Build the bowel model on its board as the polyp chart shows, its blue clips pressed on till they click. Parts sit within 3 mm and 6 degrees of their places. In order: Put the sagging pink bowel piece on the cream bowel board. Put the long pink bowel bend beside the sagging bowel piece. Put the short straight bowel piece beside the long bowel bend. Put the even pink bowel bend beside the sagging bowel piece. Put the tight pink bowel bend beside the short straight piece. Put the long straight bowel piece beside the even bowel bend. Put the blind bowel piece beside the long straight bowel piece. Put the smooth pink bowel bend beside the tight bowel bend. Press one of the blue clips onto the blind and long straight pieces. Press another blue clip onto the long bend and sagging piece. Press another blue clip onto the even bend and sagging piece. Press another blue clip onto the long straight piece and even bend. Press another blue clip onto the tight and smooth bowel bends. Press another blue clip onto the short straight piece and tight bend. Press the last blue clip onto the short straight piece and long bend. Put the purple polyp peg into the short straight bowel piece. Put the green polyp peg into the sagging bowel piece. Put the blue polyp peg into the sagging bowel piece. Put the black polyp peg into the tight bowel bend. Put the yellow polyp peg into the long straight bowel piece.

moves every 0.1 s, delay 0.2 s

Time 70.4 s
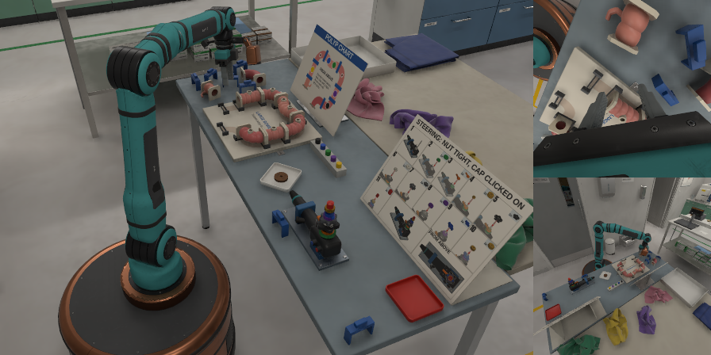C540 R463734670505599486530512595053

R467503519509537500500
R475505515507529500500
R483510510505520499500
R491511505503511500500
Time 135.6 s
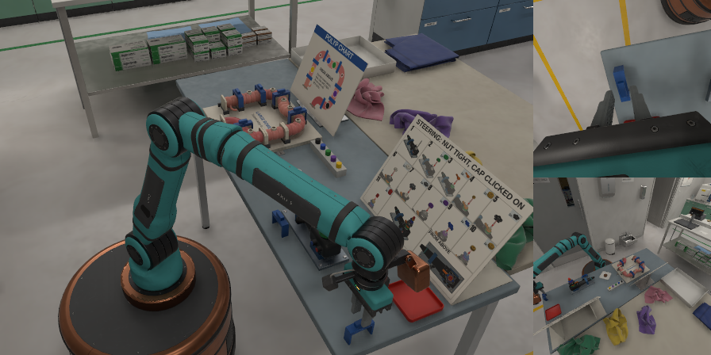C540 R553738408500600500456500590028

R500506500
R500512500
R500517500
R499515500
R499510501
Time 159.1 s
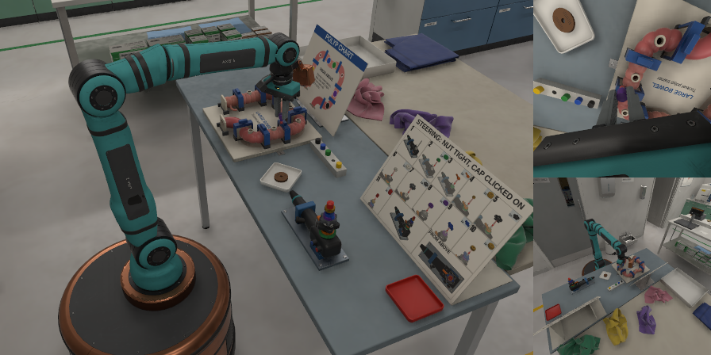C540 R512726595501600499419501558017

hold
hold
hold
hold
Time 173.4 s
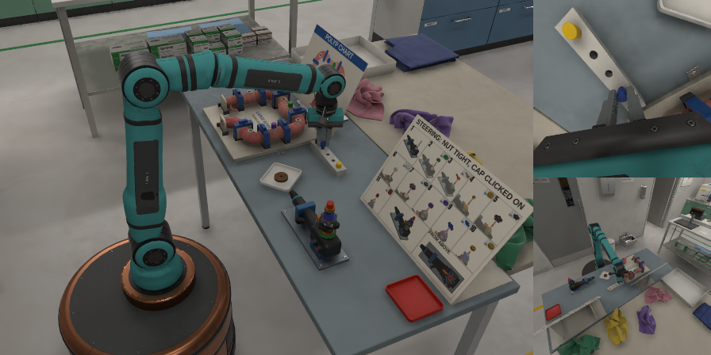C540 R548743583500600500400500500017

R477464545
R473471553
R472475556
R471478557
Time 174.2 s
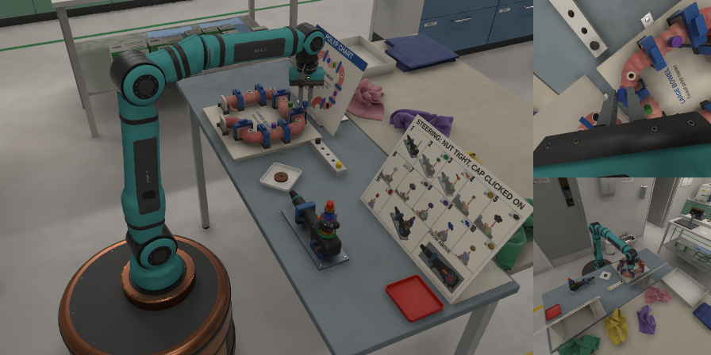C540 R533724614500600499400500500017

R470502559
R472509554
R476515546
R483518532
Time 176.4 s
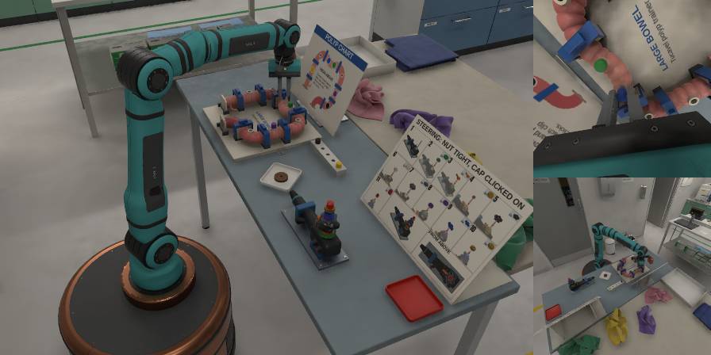C540 R517735644501600501400501500017

hold
hold
hold
R499500499500500500511
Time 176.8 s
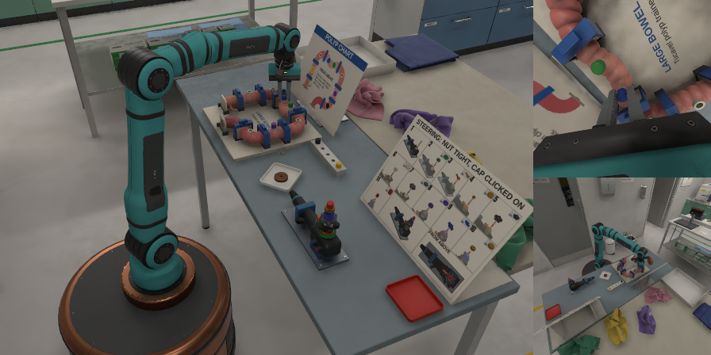C540 R517737644501600501400501500017

hold
hold
hold
R500493499
R500483499
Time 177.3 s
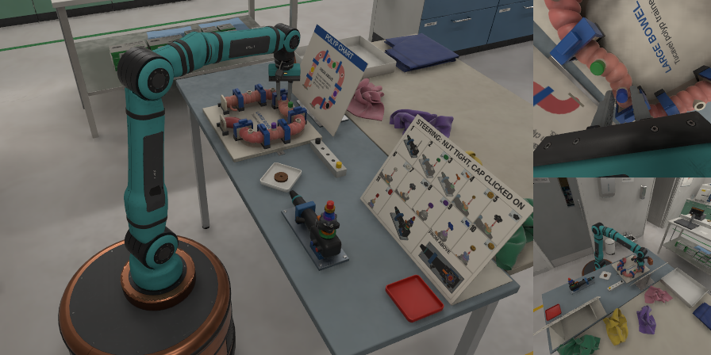C540 R517738644501600501400501500028

R504475491
R511473477
R519477461
R524485450
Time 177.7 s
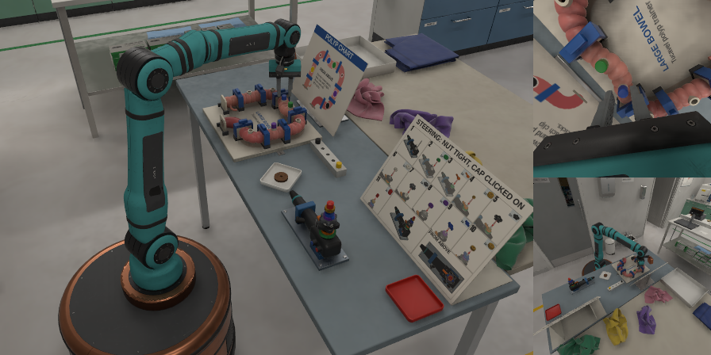C540 R518733643501600501400501499028

R527493445
R528498442
R529502442499500500500
R528507442
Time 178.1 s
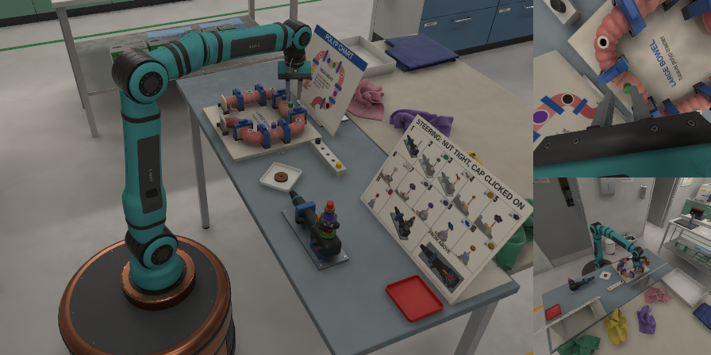C540 R528728624500600501400500499028

R527513443
R527519444499500500500
R525521448
R523523454
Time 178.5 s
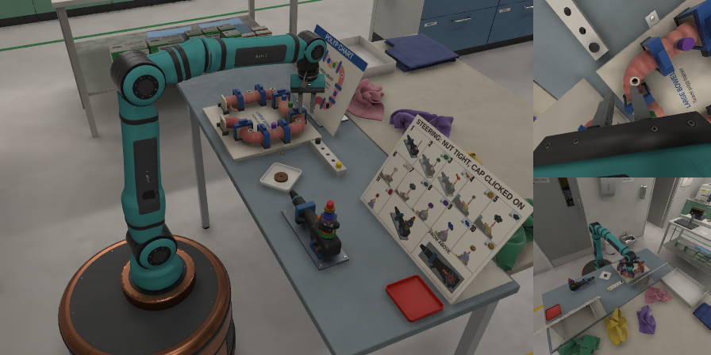C540 R536731607500600501400500499028

R517522464
R511521477
R505516488
R501509496499500500500
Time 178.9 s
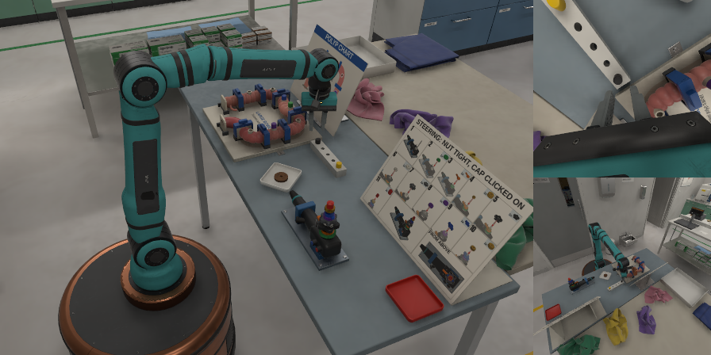C540 R544739592500600501400500500028

hold
hold
hold
hold
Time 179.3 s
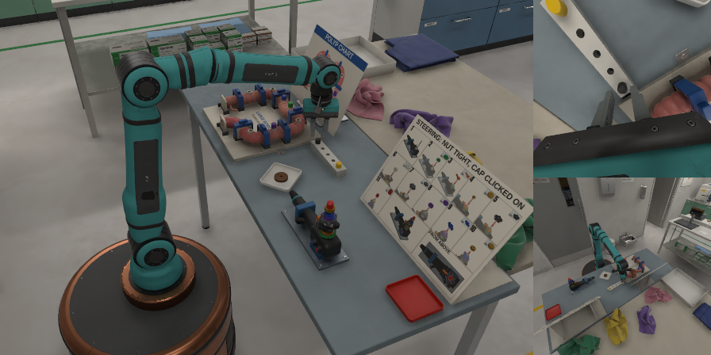C540 R545742591500600500400500500028

hold
hold
R498499500
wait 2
R499506500
R499513500
R499517500
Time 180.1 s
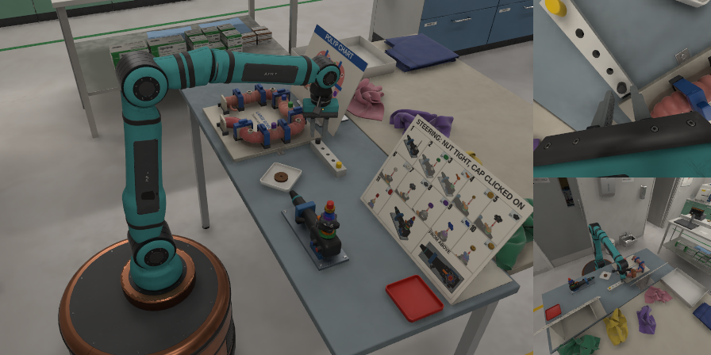C540 R545742591500600500400500500028

R499515500
R499509500
hold
hold
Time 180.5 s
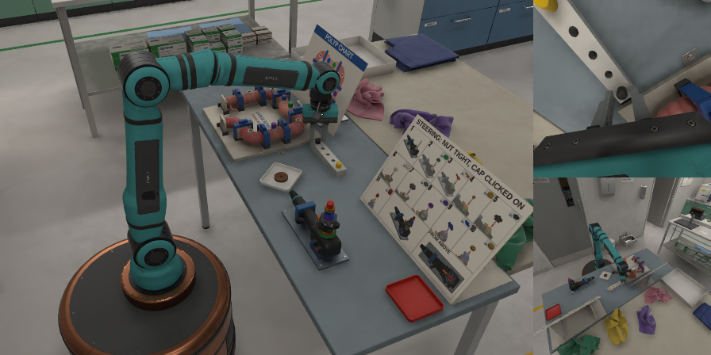C540 R545748591500600500400500500028

hold
R499499499500500500472
hold
hold
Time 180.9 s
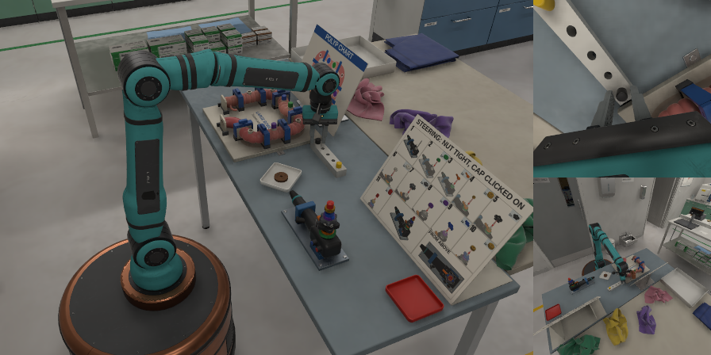C540 R545748591500600500400500500018

hold
R499497500
R499488500
R497477500
R488465501500503500500
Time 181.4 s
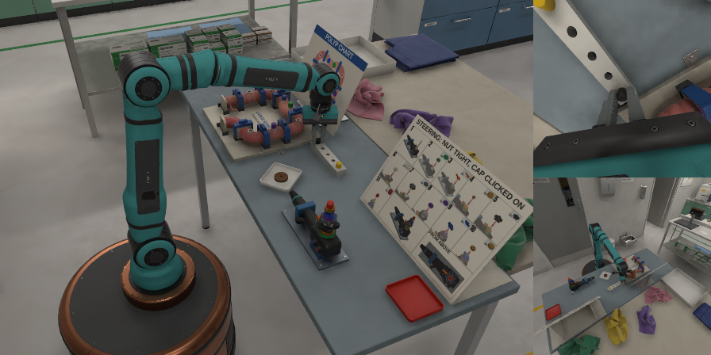C540 R545748591500600500400500500017

R476458502500506500500
R461456502500510500500
R451459502500512500500
R444464503500514500500
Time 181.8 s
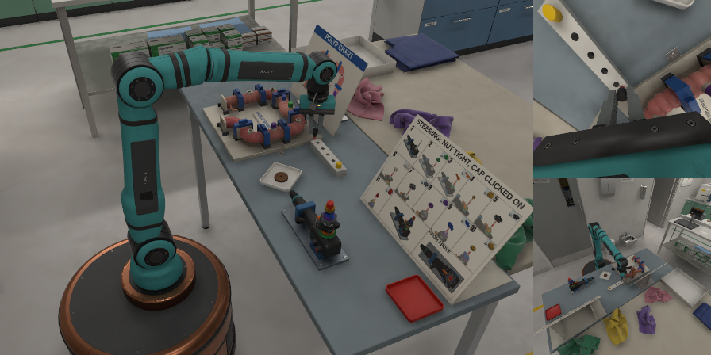C540 R538735591500600500400500505017

R440469503500516500500
R437476504500517500500
R435482503500517500500
R433490503500517501500
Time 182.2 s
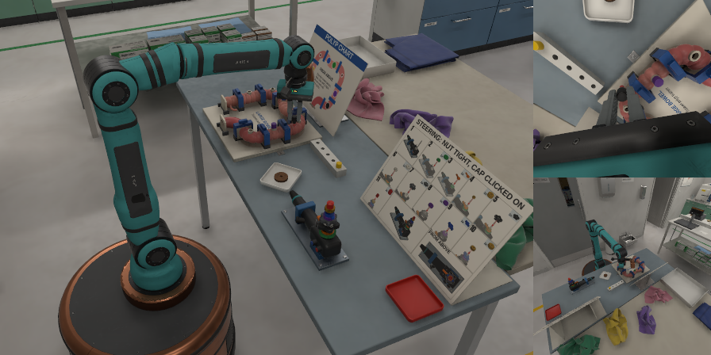C540 R519724592500600500403500523017

R434496503500517501500
R440505503500516501500
R449513502500514501500
R466519502501509500500
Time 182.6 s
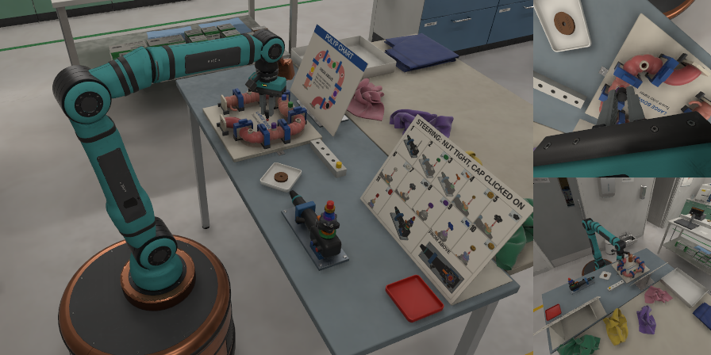C540 R499722593500600499408500540017

R481520501501505500500
R492514500
hold
R499501499
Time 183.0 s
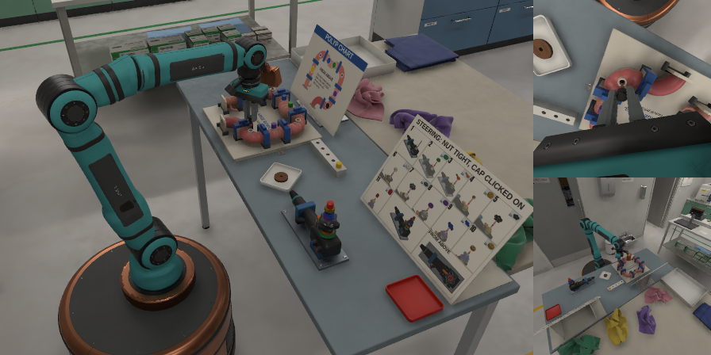C540 R488728594500600500413500550017

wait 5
R500500499
hold
hold
hold
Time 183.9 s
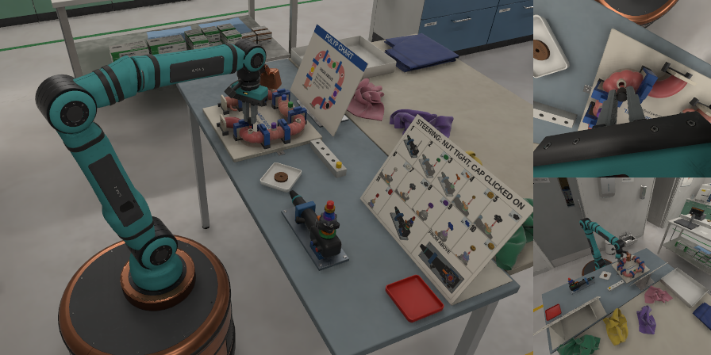C540 R488730593500600500413500550017

R499504499
R499509499499500501500
R499514499
R499515499
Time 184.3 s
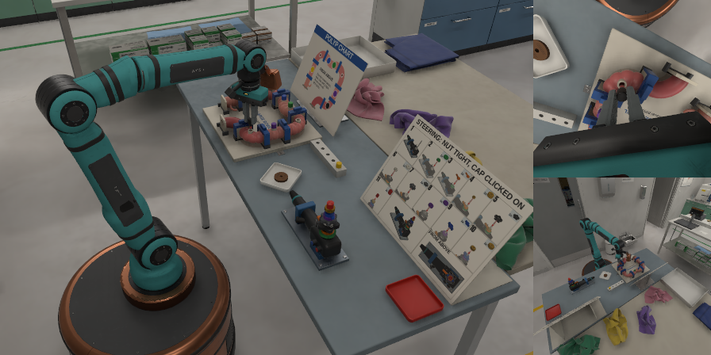C540 R488731593500600500413500550017

R499514499
R499512499
hold
R499503500
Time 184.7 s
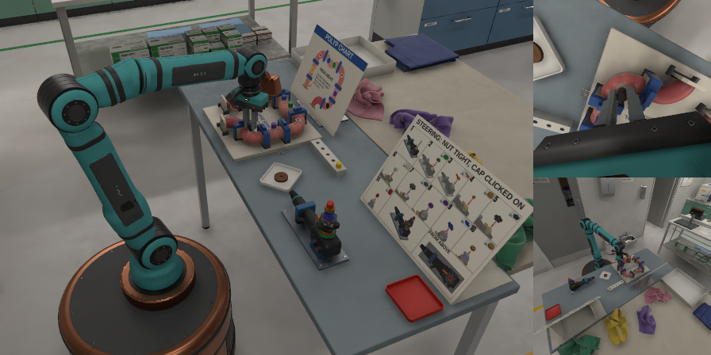C540 R488736593499600499413499550017

hold
hold
R499500500501500500511
hold
hold
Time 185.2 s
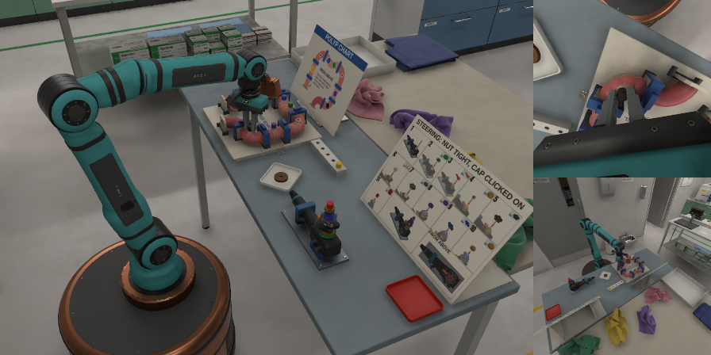C540 R488737593499600499413499550017

hold
hold
hold
R500499499
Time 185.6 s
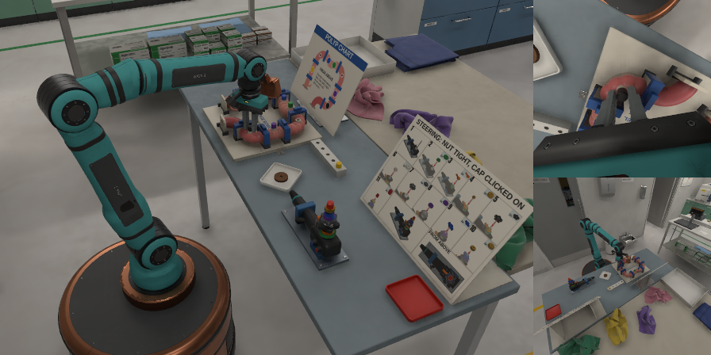C540 R488737593499600500413499550028

hold
R500493499
R500482499
R509474494
R525472486
R541479478
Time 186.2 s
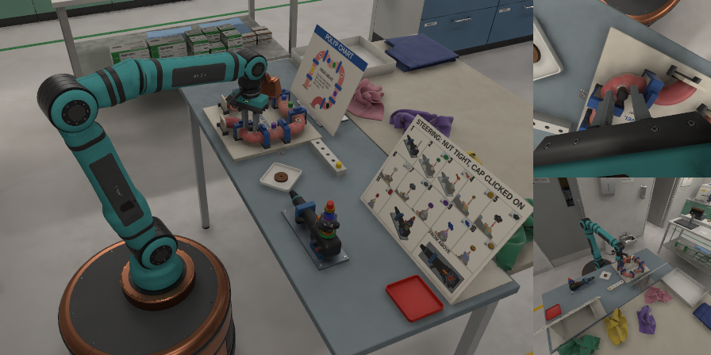C540 R488736593499600500413499550028

R553489472
R558498469
R561505468499500499500
R561509467
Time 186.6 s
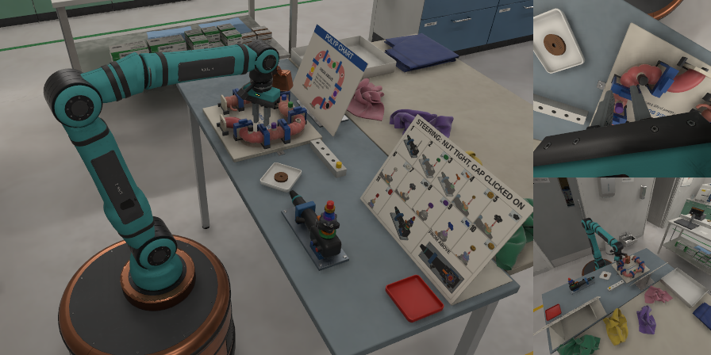C540 R499728588498600500413498550028

R560511467
R560513467
R560513468
R560513468
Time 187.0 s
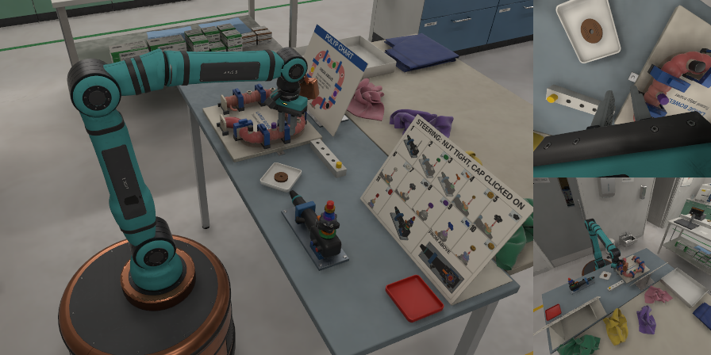C540 R520731577499600500413499550028

R560512469500499499500
R558512470
R553512472
R542513477
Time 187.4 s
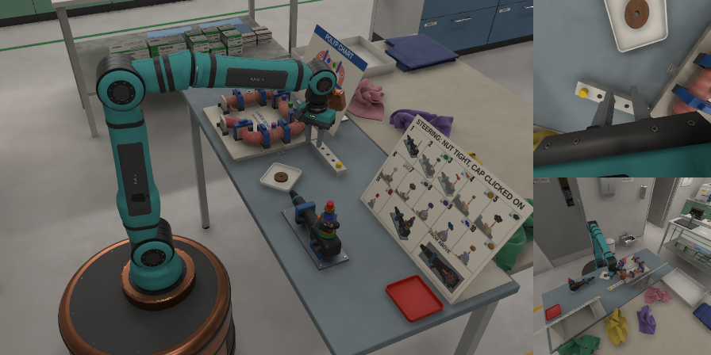C540 R544736565499600500413499550028

R528515484
R514513492
R505508497
hold
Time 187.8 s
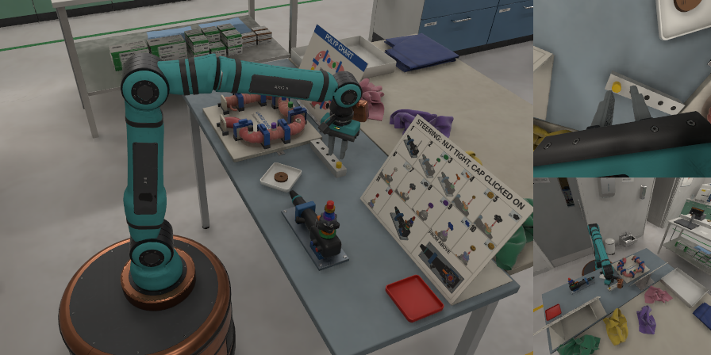C540 R557740558499600500413499549028

hold
hold
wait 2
R498498501
hold
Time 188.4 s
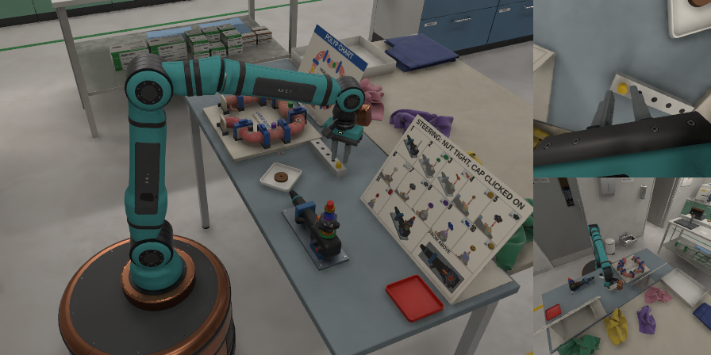C540 R559742557499600500413499549028

R498498501
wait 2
R499506500
R499513500
R499517500
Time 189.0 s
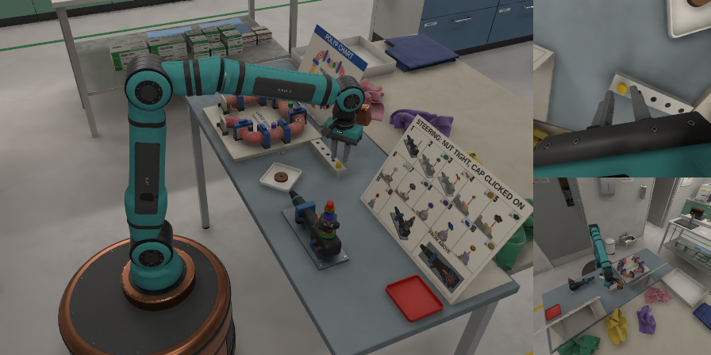C540 R559742558499600500413499549028

R498516500
R498509500
hold
hold
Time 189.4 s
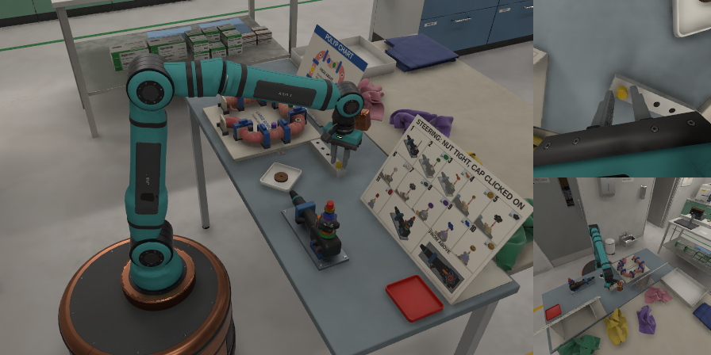C540 R559747558499600500413499549028

R499499500
hold
R499499500500500499472
hold
hold
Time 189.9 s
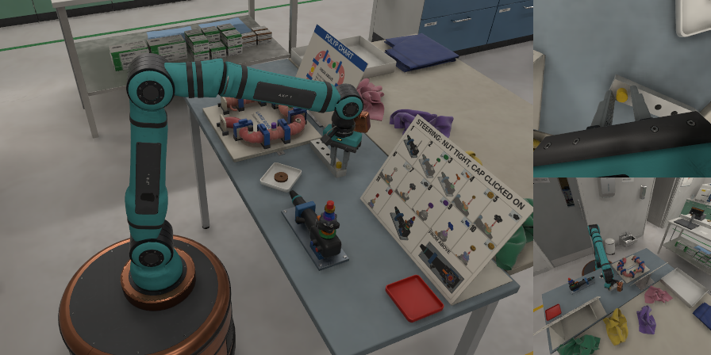C540 R559749558499600500413499549028

R499498500500500500500
R499497500
R499487500
R497476502
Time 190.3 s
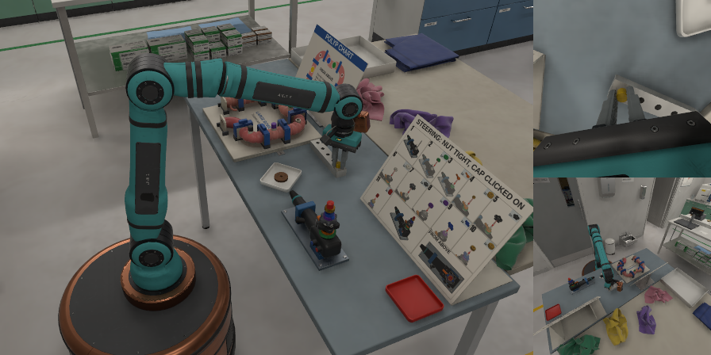C540 R559749558500600500413500549017

R489467513
R480465526
R470470541
R464476549
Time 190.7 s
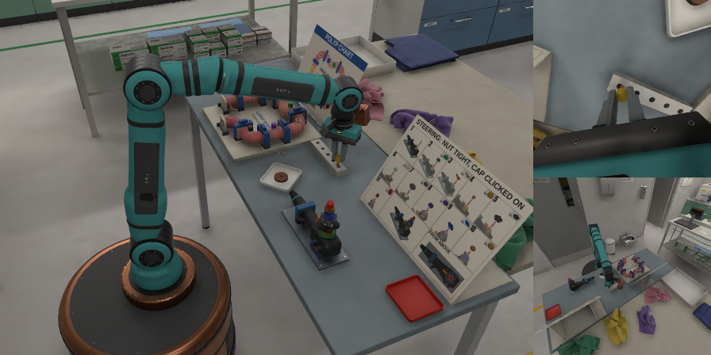C540 R557741560500600500413500549017

R460482553
R459485555
R459485555
R459485556
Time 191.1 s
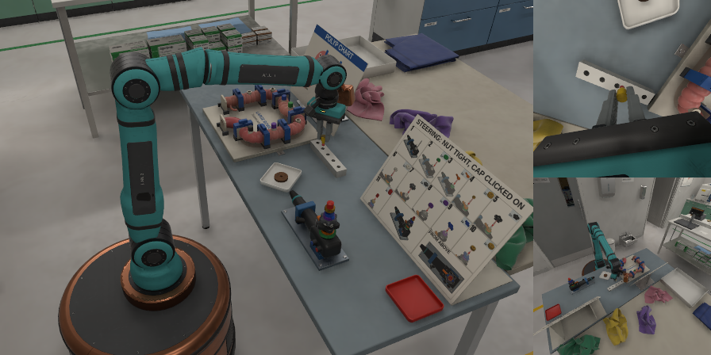C540 R545733576500600499413500549017

R459485556
R458486556
R459488555
R459491556
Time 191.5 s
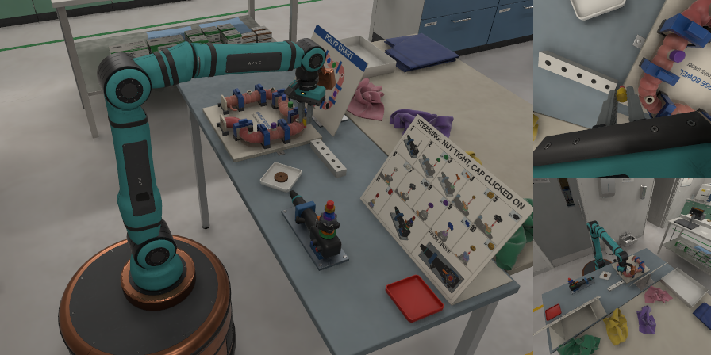C540 R532729595500600499413501549017

R459494556
R458497557
R458498557
R458498557
